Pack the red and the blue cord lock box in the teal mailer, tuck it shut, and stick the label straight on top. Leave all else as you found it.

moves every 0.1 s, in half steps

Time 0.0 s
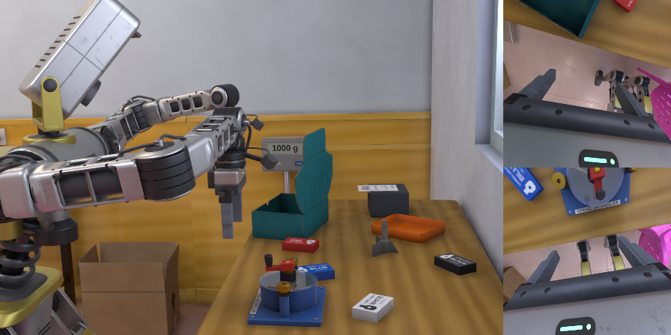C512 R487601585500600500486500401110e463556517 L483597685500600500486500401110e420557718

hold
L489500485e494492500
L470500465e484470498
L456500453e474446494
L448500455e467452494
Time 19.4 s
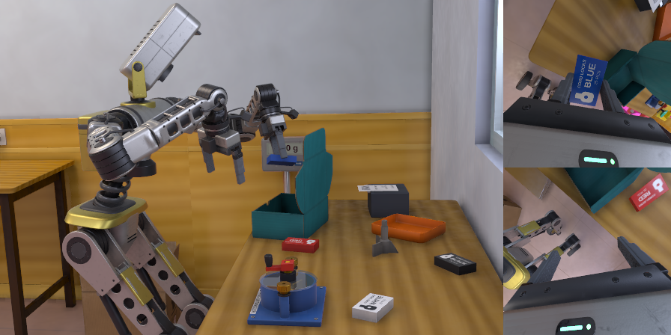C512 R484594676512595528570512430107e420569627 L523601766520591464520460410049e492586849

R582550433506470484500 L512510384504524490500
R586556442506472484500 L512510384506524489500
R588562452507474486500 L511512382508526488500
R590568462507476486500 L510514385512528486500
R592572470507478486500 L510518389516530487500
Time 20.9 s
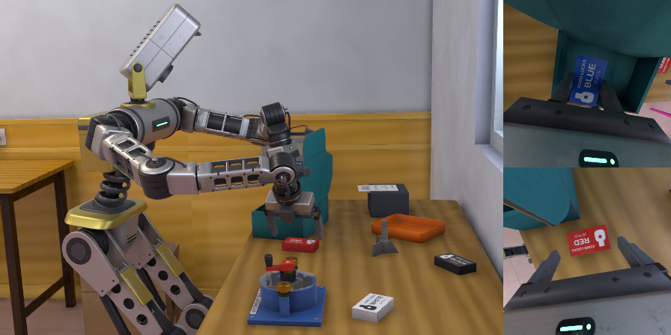C512 R526629659518587545593500463107e444584640 L528614718524597490459500409049e508581792

R509534522500502500500 L503560501
R510534519 L503576503498502501500
R508526514 L503576501
R503514507500502500473 L503562501
L500544500
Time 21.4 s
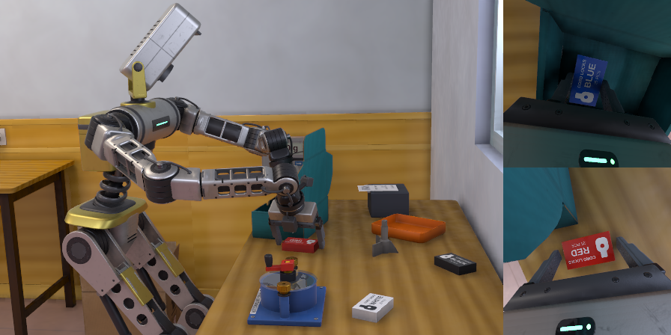C512 R528636663519587545592500461087e445587643 L529632718523597489459499409049e506590794

L500530500
L500516500
hold
hold
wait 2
R500480500 L500500500500500500513
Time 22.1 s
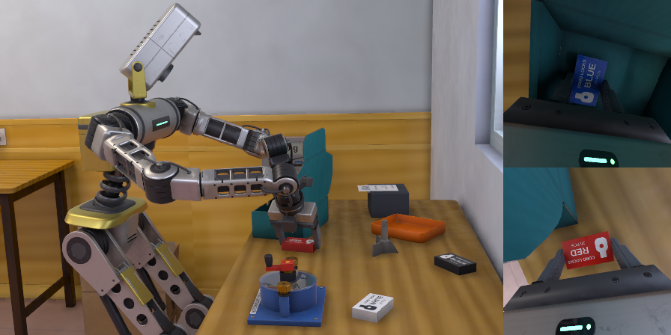C512 R528635663519587545592500461082e445587642 L529635718523597489459500409049e505592795

R500460500 L500498500
R494438496e496470486 L500480500
R485426489e487464479 L500458500
R465424474500502500500 L500434500
R446432464502504499500 L502416504500502500466
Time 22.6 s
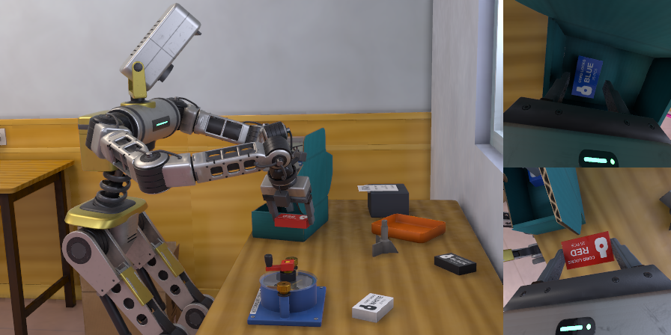C512 R522617659519587544592500460082e442580638 L529624718523597489458499409062e507588794

R427434466503504497500 L502406514500514500500e515448511
R418432480503506497500 L506408530502526499500e515448526
R426430516502506499500 L515414550502542499500
R445434556 L525418563502558499500
R475452589 L536422569500564500500
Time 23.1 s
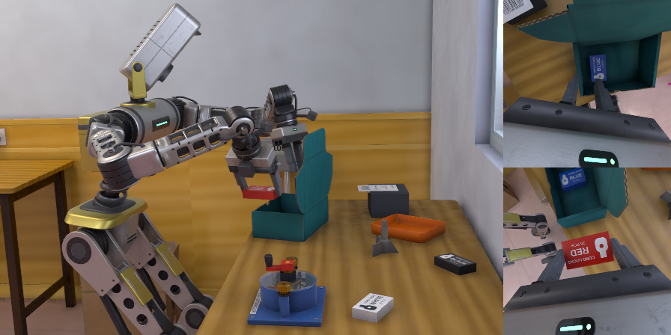C512 R504599663523587544590498456082e424575628 L533599730518597481427501431028e510575804

R500474608501500502500e527490508 L543428565498568501500
R526500613 L555436557496570500500
R543524606 L562444550493570499500
R557544593499498503500 L566458537490568498500
R562554580499496503500 L567472526487568499500
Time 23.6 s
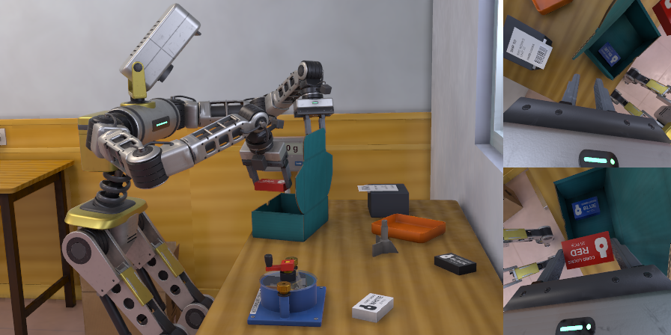C512 R514604692521587544590500457082e439577635 L549584744502595467401498490028e510567813

R552550561 L560492509481564501500
R538540538500498500500 L550510496478560500500
R520522517 L534528483477554501500
R507508506 L520542474477544503500
L509534479486528502500
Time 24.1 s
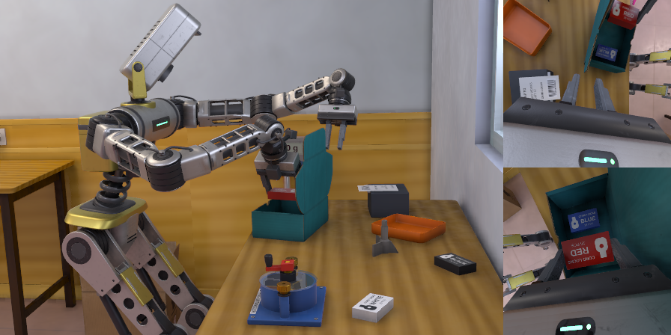C512 R521611699520587544591500458082e448580642 L559590741479586453408498539028e511565801

hold
hold
hold
R499516498
R499538498
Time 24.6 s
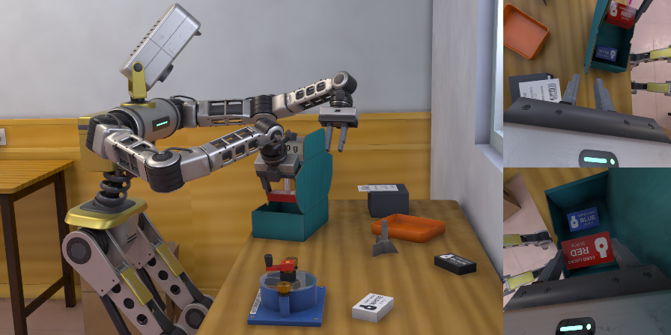C512 R521614699520587544591500458082e448581642 L559590741478585453409499541028e510565799

R499560498
R499574498
R499574498498500501500e490526502
R499564498e492518501
R497546499
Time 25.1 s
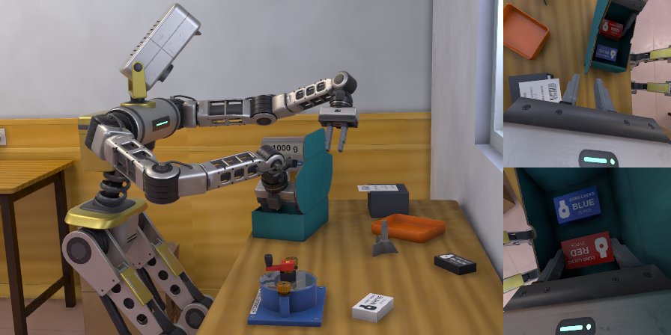C512 R521632699520588544591500458082e445588643 L559590741478586453409499541028e510565799

R497530499
R500514500
hold
hold
hold
R500500500500500500509
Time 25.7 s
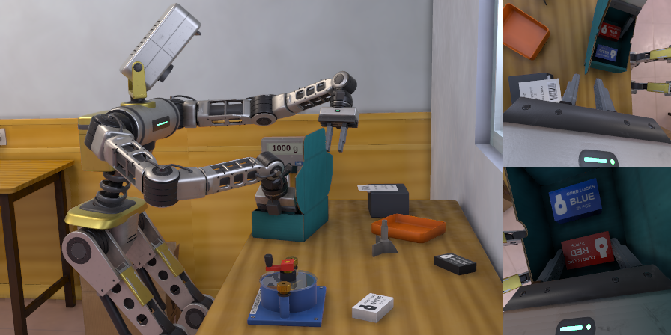C512 R521635699520588544591500458082e445590643 L559590741478586453409499541028e510565799

hold
hold
hold
R500488500
R500468500
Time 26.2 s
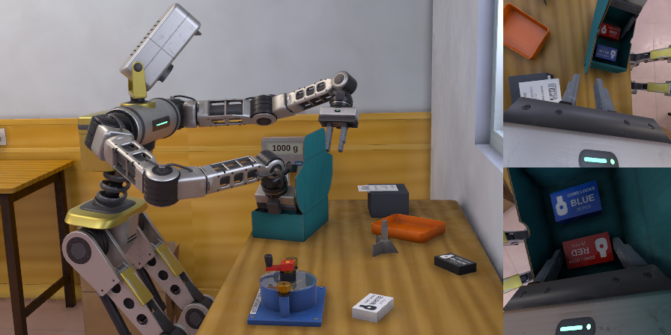C512 R521633699520588544591500458091e445590643 L559590741478586453409499541028e510565799

R500444500
R500420500
R491408495500500500460
R473412488497500499460
R460418471494500500460
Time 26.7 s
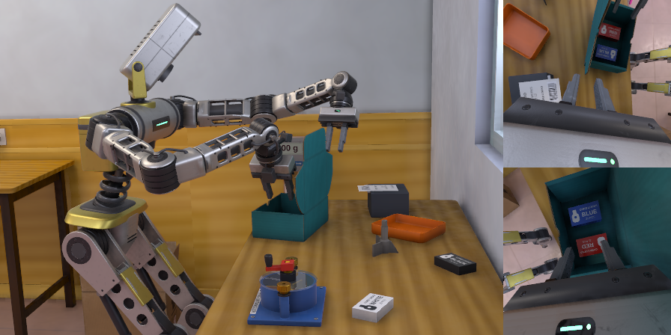C512 R517610697520588542591499458051e445581640 L559590741478585453409499541028e510565799

R452418453492502501477e470452469
R465414439491502504500
R495410431487500505500
R526414428486500508500
R551422426484500509500
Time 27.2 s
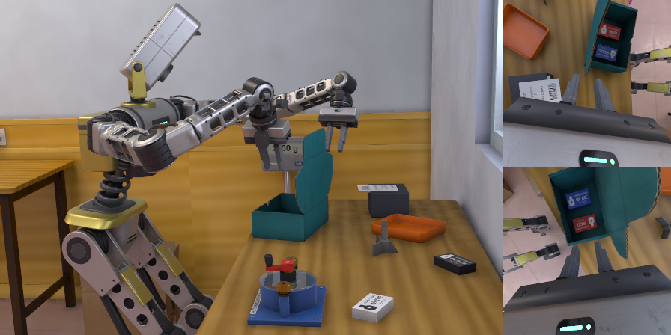C512 R515587678517593532590498457028e443567637 L559590741478586453409499541028e510565799

R560448427483500511500
R563488432478498516500
R548510449481498512500
R523510477489500505500
hold
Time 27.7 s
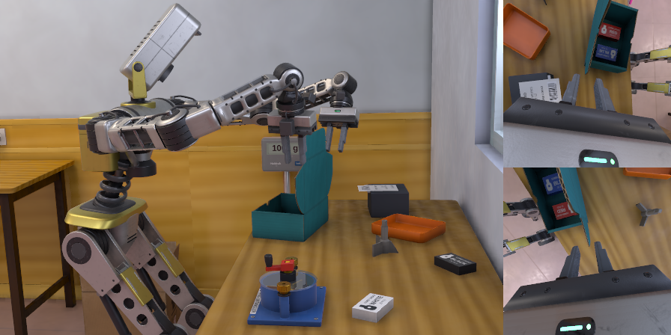C512 R526583666508598519591501458028e456557648 L559590741478586453409499541028e510565799

hold
hold
hold
R501510502 L498508496
R502520504 L496518491
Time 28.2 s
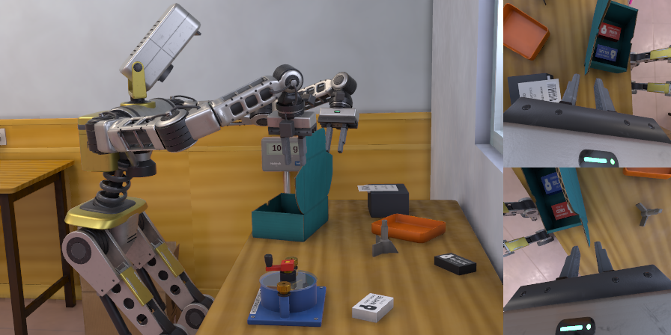C512 R526585666508598519591501458028e456558648 L559591740478586453409499541028e510565799

R502532506 L494528485
R502542506 L491534480
R503546507 L490538481
R503540507e496516495 L492534482
R502528506e498506496 L495524487
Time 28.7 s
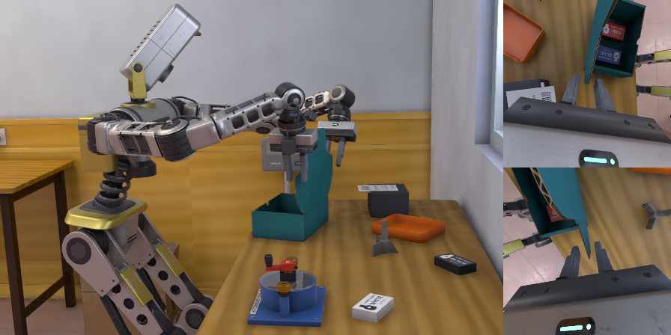C512 R527596668508598519591501458028e455563647 L557601735478586453409499541028e510572799

R501516502 L496516491
R501508502
hold
hold
R498500501501500502472 L498498501500500500472
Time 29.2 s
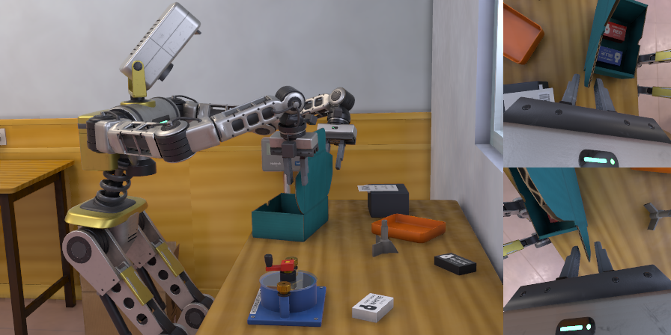C512 R527597668508598519591501458028e455564646 L556602734478586453409499541028e510573799

hold
R500500500
hold
hold
hold
R496500502500510500500 L496502502500488500500
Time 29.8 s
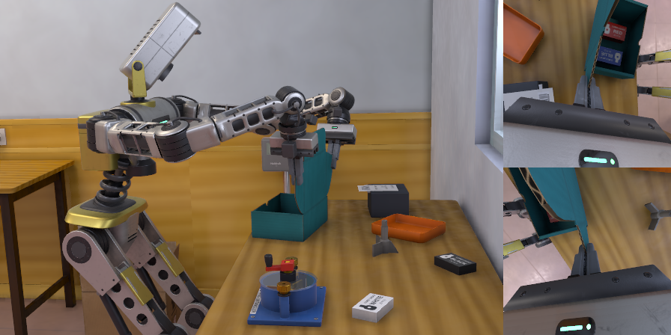C512 R527597668508598519590501457002e455564646 L556602734479586453408499540002e510573799

R492500506500524500500 L490502502500476500500
R487500510500538500500 L484502504502462499500
R486500513500550500500 L477500503503452501500e491530567
R487500514500554500500 L475500502501446502500e490526563
R487498516501554502500 L473500498500446500500e491518550
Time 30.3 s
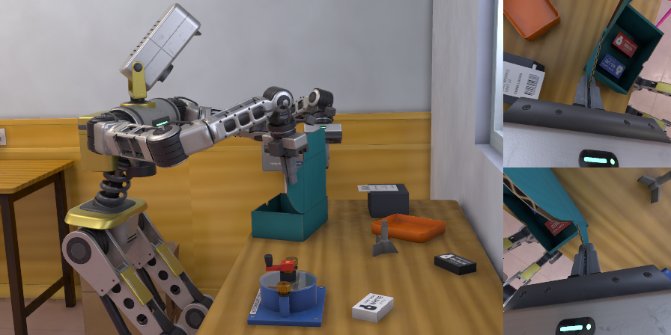C512 R523597671515598513565500424002e450566642 L551602735500586449400499498002e509580814

R488498518501554502500 L474500496500446500500
R491500519500556500500 L475500493501446502500
R493500520500556500500e502496499 L476500490501446502500
R494500522500554500500e506490504 L477500488500446500500
R497498523500554500500 L479500487500446500500
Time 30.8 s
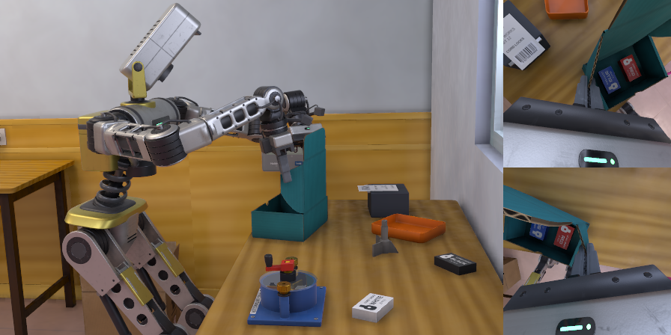C512 R521597676520598504517500402002e449565641 L544602734526586456415499448002e507583820

R499500522500554500500 L480500484501448502500
R500500522500554500500 L481500482501448502500
R502500521500552500500 L483502481503446501500
R505500522500550500500 L485502480500448500500
R504502520498548496500 L486504482498454496500
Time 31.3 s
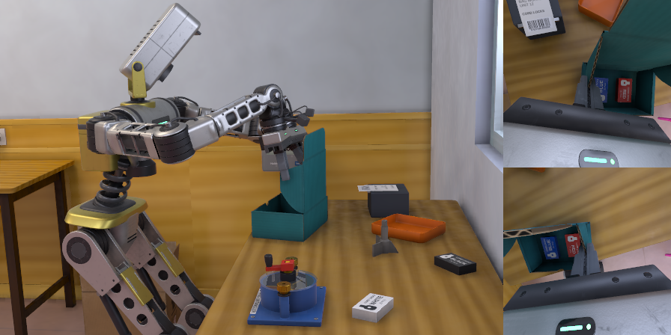C512 R521597682520598493467500405002e454565645 L540602729545586474450500413002e509582811

R494506518495532489500 L485508489495468489500
R487510514492516482500 L484514498490482482500
R481514512489506474500e478504479 L484518504487494475500
R479518511486500471500 L485520506488500472500e491524534
R478520509486498471500 L485522506488502471500
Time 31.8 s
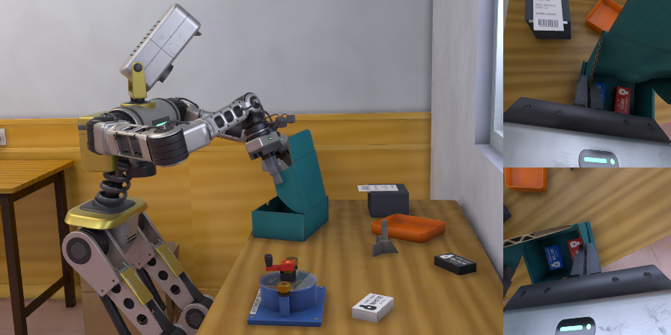C512 R517600685540590481457500410002e450566642 L535605729565570472461499408002e507588812

R480520509486498471500 L485522506488502471500
R480522509485498469500 L485524506488502471500
R482524508485498469500 L489526505488502471500
R485524506486498471500 L490526507488502471500
R487522505487498475500 L492524506490502472500
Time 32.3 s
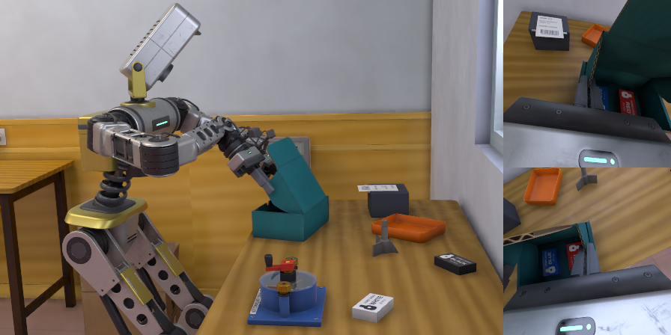C512 R512607687564571471458500409002e445572639 L532612731582544463459499409002e502597821

R489516505490498481500 L493518503493502479500
R494510502493500488514 L496512502495500489500
R499504503 L500506500498500494500
hold
hold
hold
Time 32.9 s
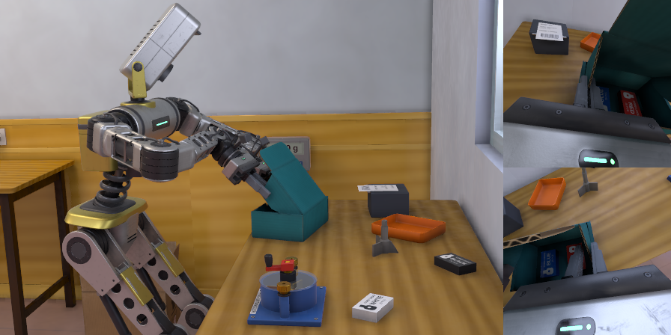C512 R510609688569564468458499409016e445575639 L531614731585536461459500409002e500600823

hold
R489490505
R478478509500498500500
R466464517501496502500
R456448523498494505540
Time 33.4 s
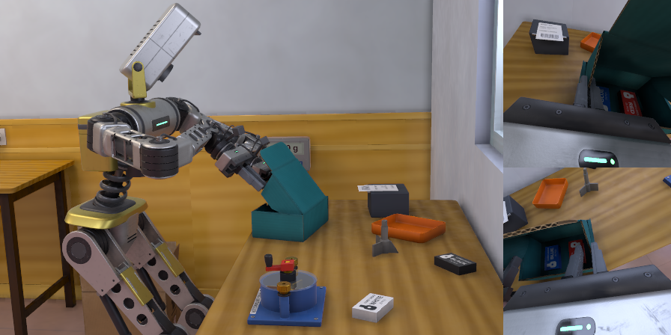C512 R504603691569565469460499408021e445573639 L531614731585536461459500409002e500600823

R456426529494488516540e517438510 Le501500502
R462408533490480528536e515388515
R471400534487472536500e499360518
R480398530485466541500e486368523
R496400521486462545500e487402525
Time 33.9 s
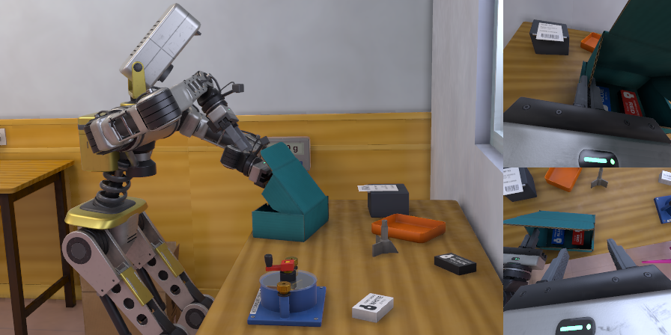C512 R496577699554581476487480403072e446544643 L531614731585536462459500409002e500600823

R513410514487456547500e492428527
R534428503489450546500e502450530
R552448493491446545500e514466533 Le503494501
R567474483494444542500e526482537
R578494478497442538500e541502541
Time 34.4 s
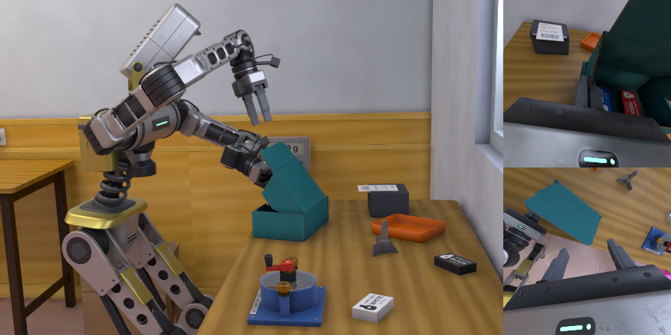C512 R509562698524596488544478413072e449531652 L531614731585536462459500409002e500599823

R579518482500440535500e554520546
R575540488503440533500e559532551
R556560504506440530500e553540547
R535576520508440525500e542544537
R511574526509454516500
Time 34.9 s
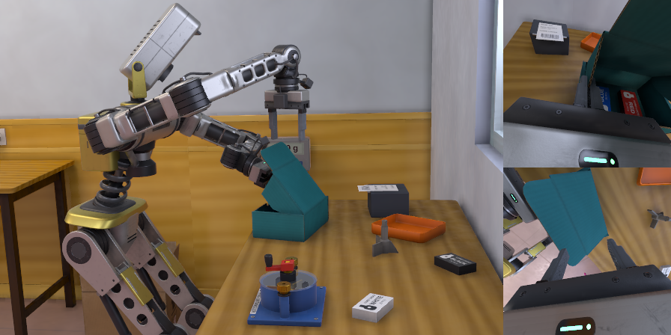C512 R524576699498600501587502451072e463540665 L531614731585536461459500409002e500599823

R491564525506472508500
R482546519502486504500
R479532513
R480526509
R483526507
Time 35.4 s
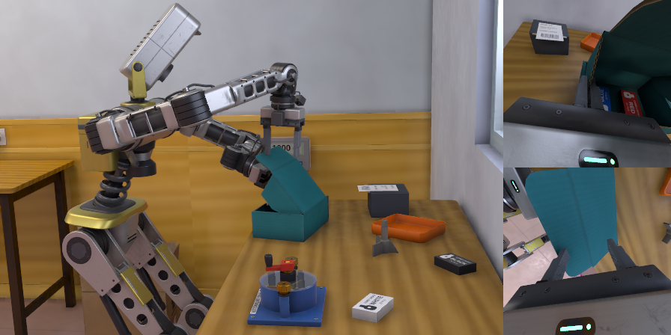C512 R519586703496600502591505459072e464546662 L531614731585535461459500409002e500599823

R487528505 L500498500
R489532505
R493534503
R496534502
R500534500
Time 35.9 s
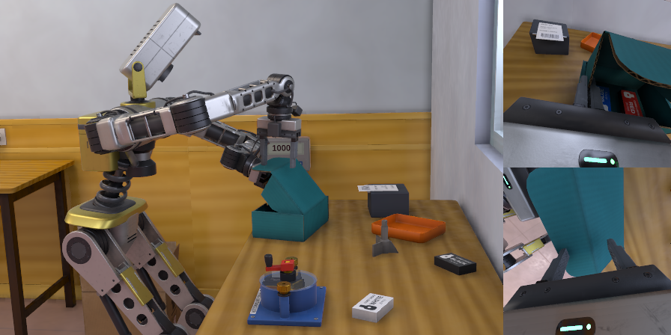C512 R517593705495600502591505459072e463550660 L531614731585535461459500409002e500599823

R504532498
R507532495
R510532493499500498500
R513528495498500494500
R513522495496500491493e495502493
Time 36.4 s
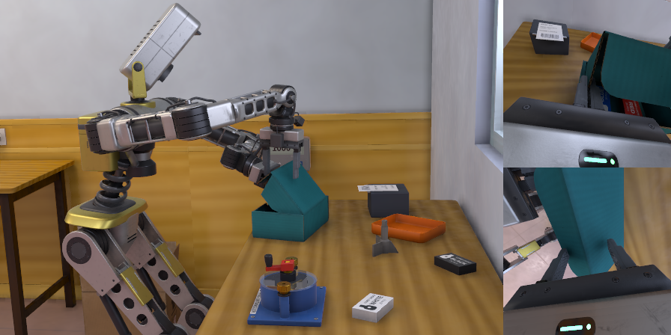C512 R519600704497600502591503460072e464554659 L531614731585536461459500409002e500599823

R510516493493500483500e490496487
R508510494491502478493e489494485
R508508494490502476500
R509506496488500477491
R508504494489502479500
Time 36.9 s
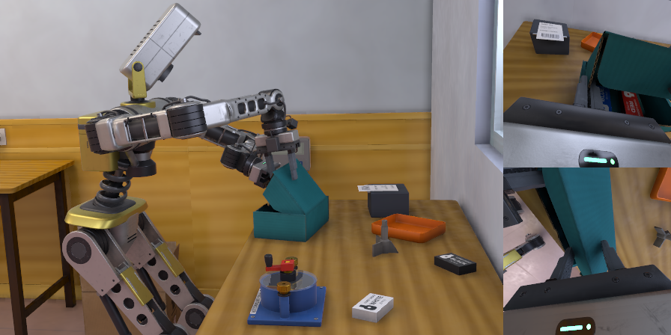C512 R521603703516598493590482460051e461553656 L531614731585536462459501409002e500599823

R506504498492502482491
R503504497495500487500
R500506500497500493500
hold
hold
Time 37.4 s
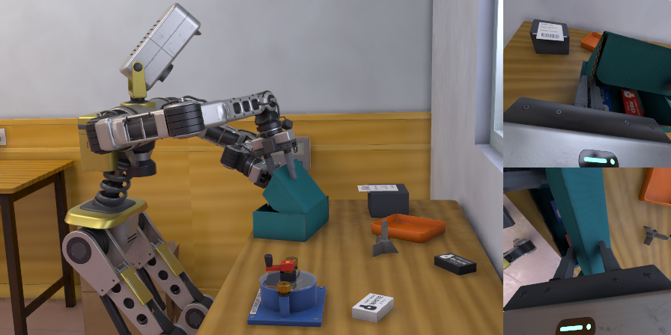C512 R521603703525596490588473461043e460552654 L531614731585536462459500409002e500599823

L499498498498500501514
hold
hold
L501502502
L499502503
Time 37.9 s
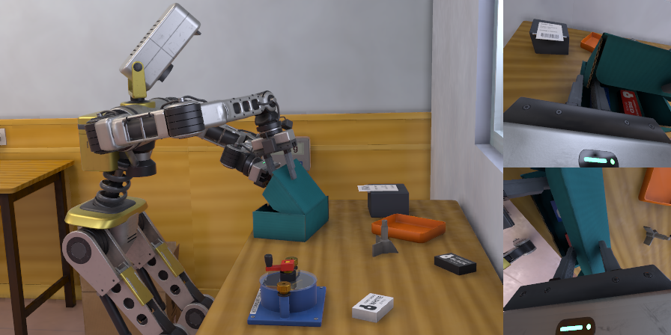C512 R521603703525596489588473461043e460552654 L531614731585536462459500409016e500599823

L487500505502500504500
L473500514503500507500
L459498522508500514500
L457494531510500519500
R496508502498502494500 L482490551515500531500e507466532
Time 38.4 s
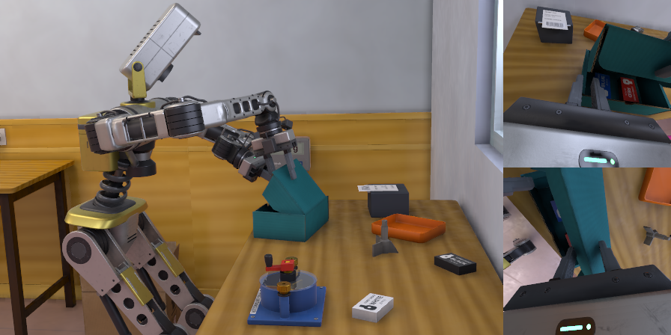C512 R521603703526596489588472461043e460552654 L522613738579549464458500409016e500599824

R493514503493502490500 L515488567522502536526
R491520504490502482500 L547492565532510519500
R489526505488502477500 L571502555538520497500
R488528503487502475500 L585512542543530479500
R488528503489500474500 L589514532548536469500
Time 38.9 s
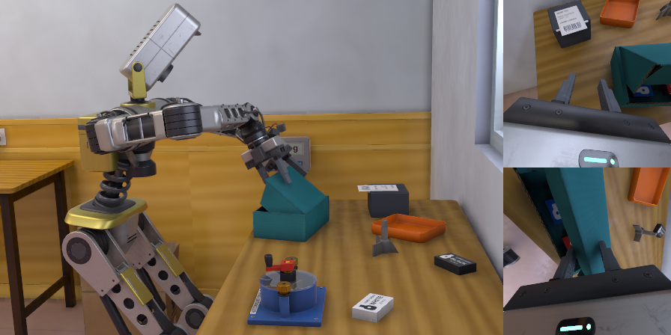C512 R518608704544587479579451464043e459553653 L539613753573562472445530422042e499587839

R490530502489500474500e503506503 L585514521548538465500
R490530502487502475500e508506508 L577512509547540463500
R491528504487500475500 L570510501547542463500
R493526503490500476500 L565508494547542463500
R494520502491500480500 L561506485545542463500e508484492
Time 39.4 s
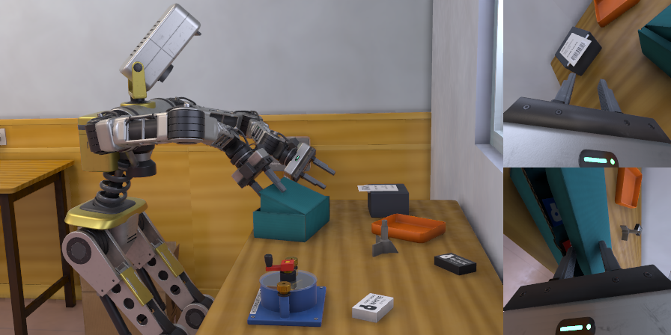C512 R516615705564571471565430471043e461556654 L560616754581548466442576470042e498582842

R496514502495500487500 L558504478543542464500e512482486
R498508501498500494500 L549502477537536469500
L537504480527528476500
L519502490513516486500
L505500496
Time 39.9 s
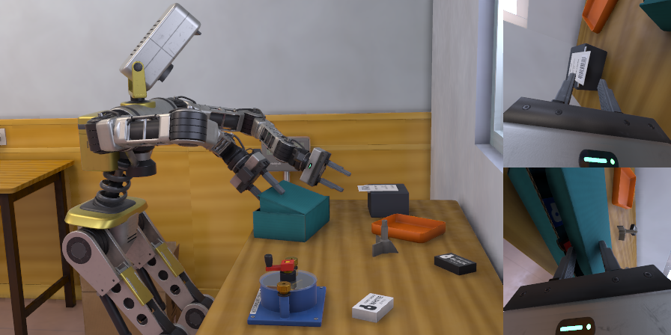C512 R515616705567568469562426472043e462557655 L570616749581540457458591505042e501580839

hold
L500500500
R502500499501500502500
R502500499505500511500
R504498498510500524500
R501498497515502535500
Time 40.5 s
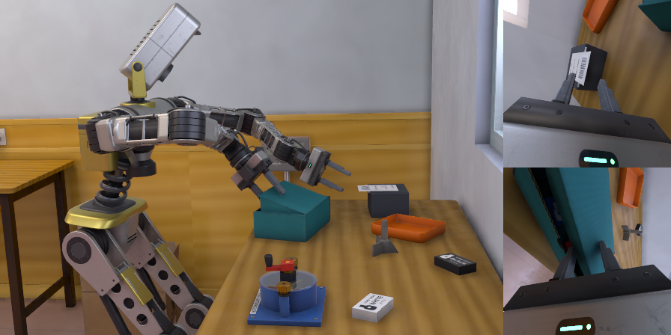C512 R516616705560575472568433470043e461557654 L570616749581540457458591504042e501580839

R497496499521502543508
R493496503521500545500
R487498505521500543513
R484504509518500538500
R484508509516500532510
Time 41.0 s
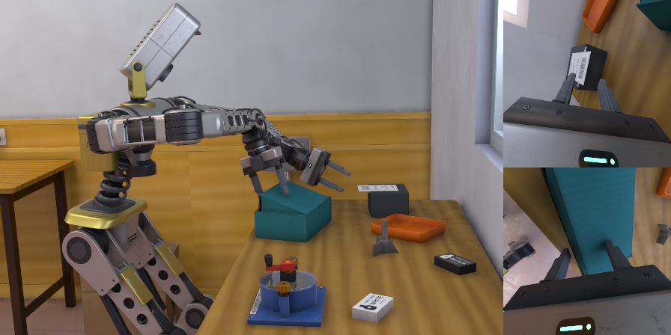C512 R513615706526596488587471460064e459557653 L570616749581540457458591504042e501580839

R484516509513500525500
R487520505508500518500e503508503
R491522504505500513500
R494520500504500509500
R496516500502500506500
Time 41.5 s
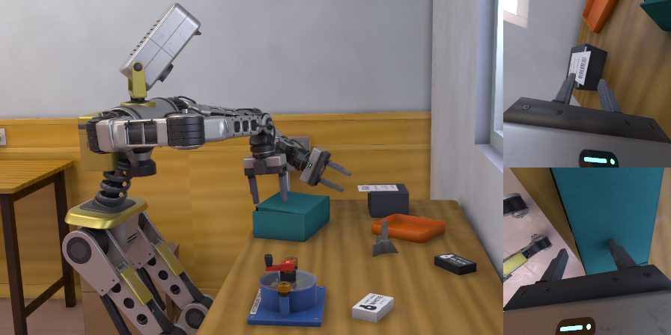C512 R511619707510599496590489459075e460559653 L570616749581540457458591504042e501580839

R498514501502500506500
hold
hold
hold
R500488500 L512502493
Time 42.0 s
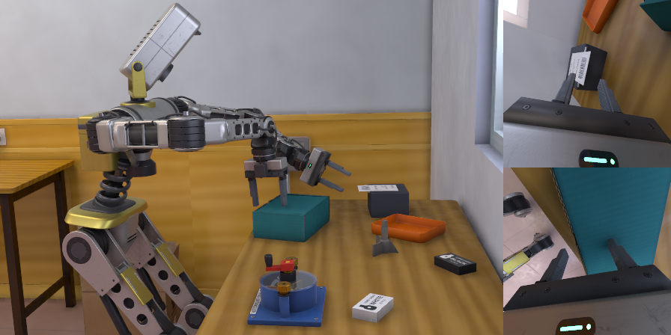C512 R510621707508600497591492459075e461561653 L570616749581540457458591504042e501580839

R500472500 L524502485
R501450497 L535502481
R501438491500500500460 L541502478
R505448461500502500460 L539502479
R510464426501502502460 L531502485
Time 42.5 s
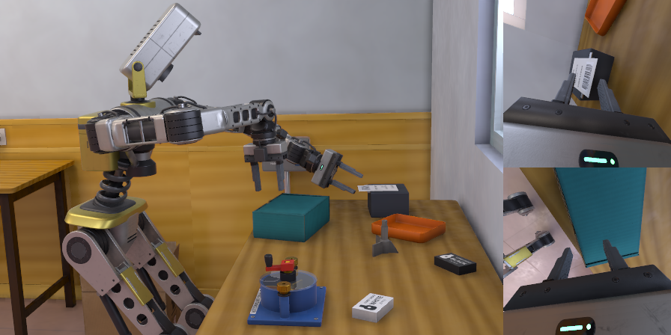C512 R511609704508600497590492458042e458555652 L579617744581540457458591504042e504580832

R515470407502502504486e466484466 L519500490
R517468406502500504500 L508500494502500499460
R522464408502500504500 L504502498500500500460
R523468416500500506500 L500502500500500500465
R516482450 L509500501
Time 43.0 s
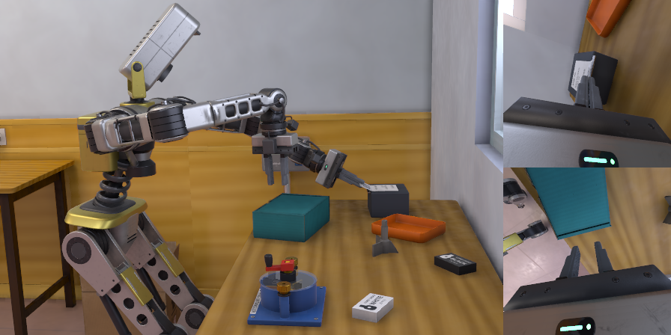C512 R516599679504600498591496458028e451553645 L581617743581540457458591505000e505580829

R506496484501498502500
R502500499
hold
hold
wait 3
R503502501
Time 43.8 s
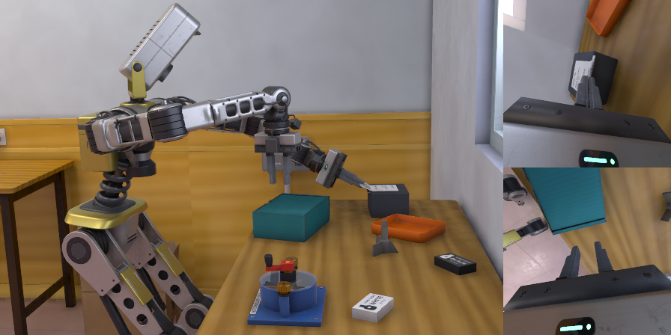C512 R516599677503600499591497458028e451553645 L581617743581540457458591505000e505580829

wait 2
R502502499
hold
L506502500
L509496501
L509486501
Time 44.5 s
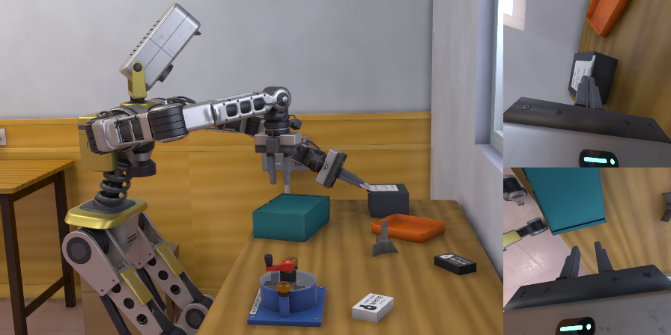C512 R517599677503600499591497458028e451553645 L581617743581540457458590505000e505580829

L511468500
L506456498500500500500e503468503
L500444500
L495438498
L478442490500504500500
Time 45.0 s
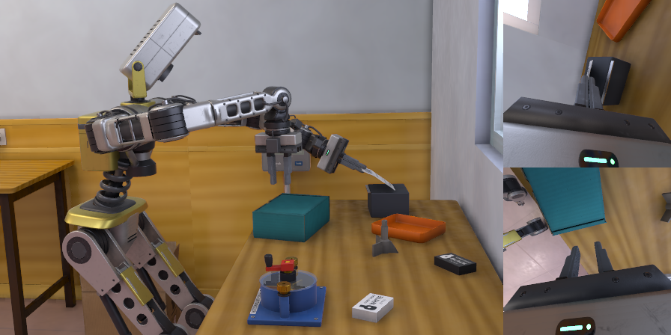C512 R517599677503600499591497458028e451552645 L582604742581540457458591505000e506572830

L457448475499508498500
L431468460501510497500
L410486447501512497500
L401498440499514498500e505498487
L399500441499512498500e509500475
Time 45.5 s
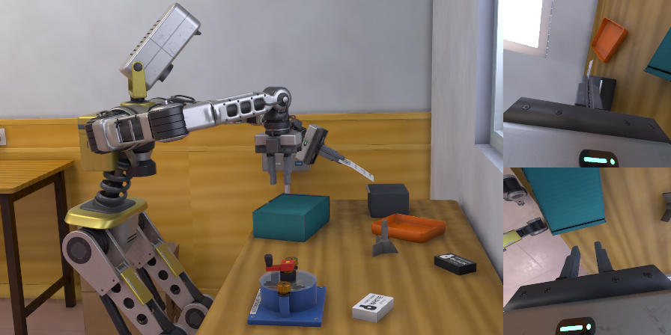C512 R517599677503600499591497458028e451553645 L562596731577538449460591509000e506569829

L397500441500512500500
L398504443500512500500
L398506443500512500500
L399508445501514502500
L402518448502518504500
